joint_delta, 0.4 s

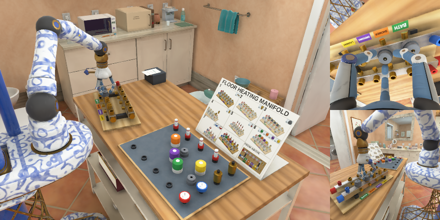R joints -66 42 -34 93 28 55 -8, 429 343 110, -2 1 -100, 87 50 -1, 43, tips 0 -30 146, 26 15 146, -26 15 146. Torso joints 592. Base. Camera -25 -960 801, 47 71 -52, 84 -55 1

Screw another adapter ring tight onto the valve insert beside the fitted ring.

R571474608501410475086500t500499500i501500500m499500500 B500500500
